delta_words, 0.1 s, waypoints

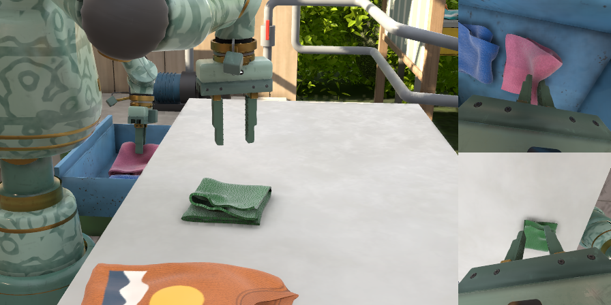R 9 295 933, 1 100 0, -98 1 -21, 39. L -251 565 1652, -4 97 -25, 11 26 96, 12. Base. Camera 1269, 0 33 94, 100 0 0

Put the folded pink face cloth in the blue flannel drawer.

R away 1 L down 19 away 8 tipaway 0 close 5 B500500500
